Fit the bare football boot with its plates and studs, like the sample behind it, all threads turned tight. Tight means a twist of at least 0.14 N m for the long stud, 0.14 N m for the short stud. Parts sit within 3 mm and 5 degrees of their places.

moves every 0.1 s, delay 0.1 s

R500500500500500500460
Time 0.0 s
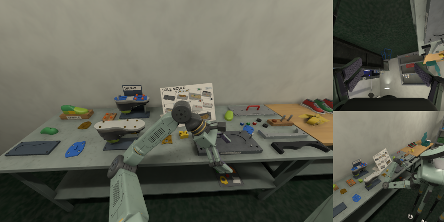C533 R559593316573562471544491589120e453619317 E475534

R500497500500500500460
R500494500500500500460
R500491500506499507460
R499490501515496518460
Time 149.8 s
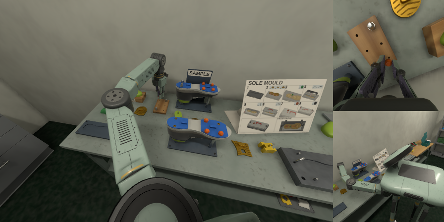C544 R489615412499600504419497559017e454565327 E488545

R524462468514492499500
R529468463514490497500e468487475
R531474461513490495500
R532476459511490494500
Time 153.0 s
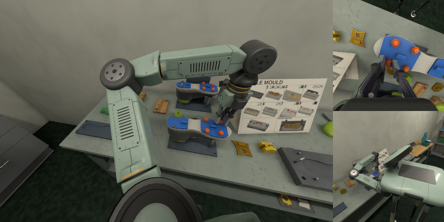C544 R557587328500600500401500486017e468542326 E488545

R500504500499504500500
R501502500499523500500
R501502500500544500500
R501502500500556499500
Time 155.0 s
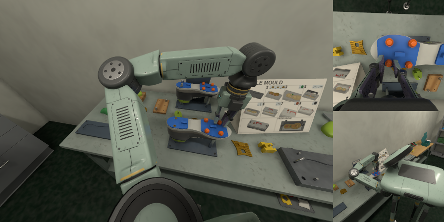C544 R557589328500600500400500506021e468541325 E488545

R500501500500532500500
R501501500500553500500
R501501499500558500500e503513506
R500501499499558500500e501505502
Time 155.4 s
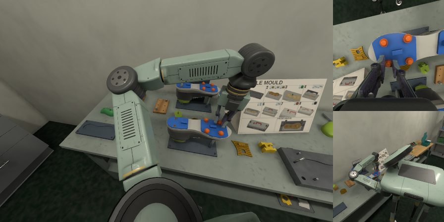C544 R557589328500600500417500556017e470549329 E488545

R500501499499551500510e498496498
R500501499500511500506
R500501500500469500500
R500500500500447500500
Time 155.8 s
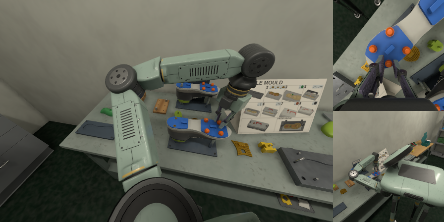C544 R557589328500600500437500578023e469547328 E488545

R500499500500442500500e497487493
R500500500500443500500e499496498
R500500500500450499477e500504502
R500500500500488500500
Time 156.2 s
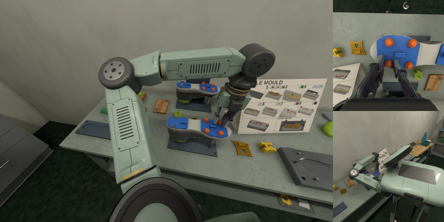C544 R557589328500600500400500500020e468542326 E488545

R500500500500531500500e504522511
R501500500500553500500
R501500500500558500500e504518508
R501500500499558500500e502507503
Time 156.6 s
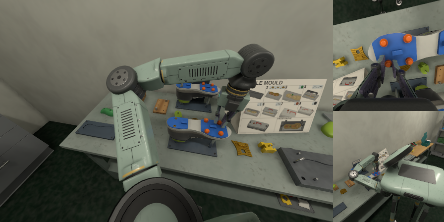C544 R557589328500600500411500546017e469548329 E488545

R500500500499551500510e499496498
R500500499500512500506e496483492
R500500499500469500500
R500500500500447500500e495478489
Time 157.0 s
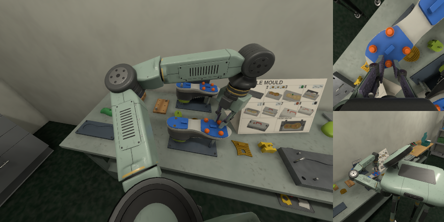C544 R557589328500600500437500578023e469547328 E488545

R500499501500443500500e498490495
R500500500500443500500e499500500
R500500500500450500477e500502501
R500500500500490500500
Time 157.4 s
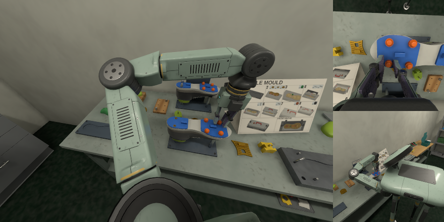C544 R557589328500600500400500499020e468542326 E488545

R500500500500532500500
R501500500500553499500
R501500500500557499500e503518508
R501500500500558500500e503511505
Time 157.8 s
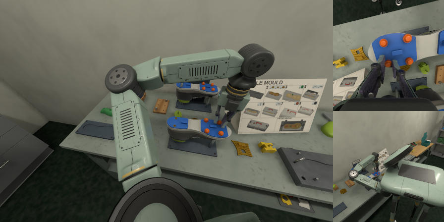C544 R557589328500600500412500547017e469547328 E488545

R501500500500550500510e501504502
R500500500500510500506
R500500500500469500500
R500500499500447500500
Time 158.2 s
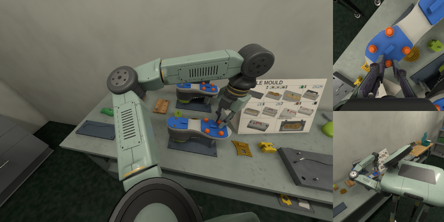C544 R557589328500600500429500571023e469546328 E488545

R500499500500443500500e496482491
R500500500500442500500e497489494
R500500500500450500477e500503501
R500500500500490500500e502517508
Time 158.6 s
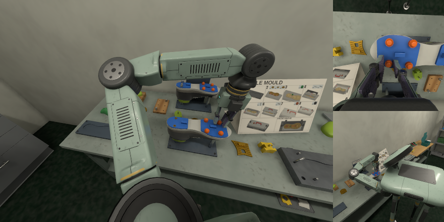C544 R557589328500600500400500498020e468542326 E488545

R500500500500532499500
R501500500500553500500
R501500500500557500500e503510505
R501500500500557500500e501506503
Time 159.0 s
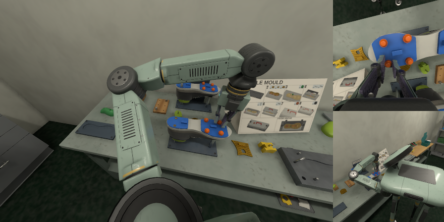C544 R557589328500600500417500556017e470549329 E488545

R501500500500550499510e499498499
R501500500499512499505
R501500500500469500500
R500500500500446500500
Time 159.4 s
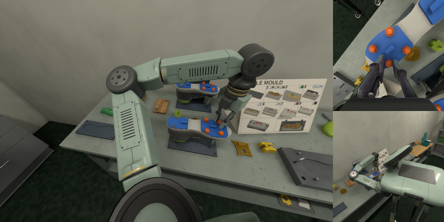C544 R557589328500600500437500577022e469548329 E488545

R499499500500443500500e497486493
R499500500500442500500e498494497
R500500500500451500478e500503501
R500500500500490500500
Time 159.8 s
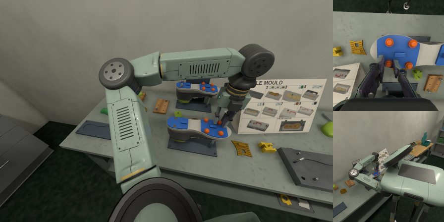C544 R557589328500600500400500506021e468542326 E488545

R500500500500532500500e504522511
R501500500500553500500
R501500500500557500500e503512506
R501500500500558500500e502507503
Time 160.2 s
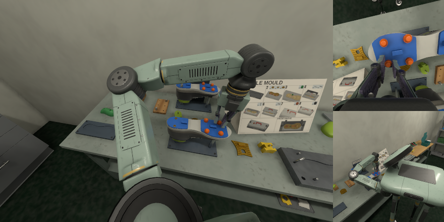C544 R557589328500600500417500555017e470550329 E488545

R500500500500551500510e499498499
R500500500499512500505e496485493
R500500499500469500500
R500499500500447500500
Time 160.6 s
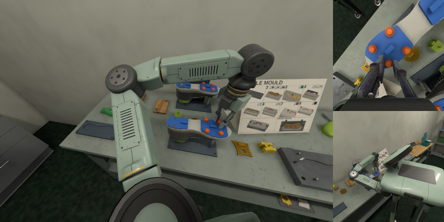C544 R557589328500600500430500571022e468544327 E488545

R500499500500442500500e498488494
R500500500500442500500e500502501
R500500500500450500478e500506503
R500500500500490500500
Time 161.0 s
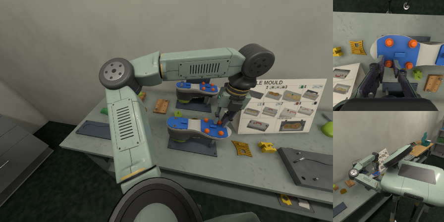C544 R557589328500600500400500499019e468542326 E488545

R500500500500531500500
R501500500500552500500
R501500500500558500500e504517508
R500500500500559499500e502510504
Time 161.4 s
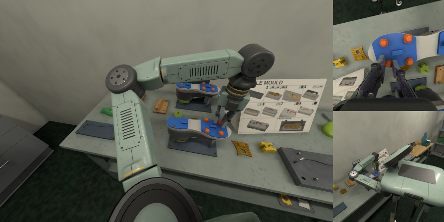C544 R557589328500600500412500547017e469547328 E488545

R500500500500554499500e499499499
R500500500500533500500e498493497
R500500499500513500500
hold
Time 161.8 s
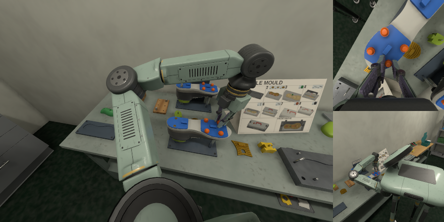C544 R557589328500600500455500589017e469548329 E488545

hold
R500500499499476500510
R500500499499453500506
R500500499500442500500e496478489
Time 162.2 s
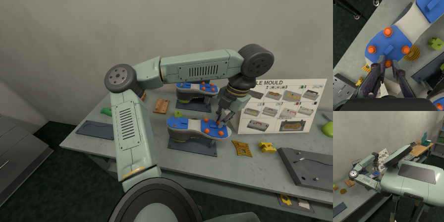C544 R557590328500600499430500571021e468544327 E488545

R500499500500443500500e498489494
R500500501500442500500e500499499
R500500501500450500477e500502501
R500500500500488500500
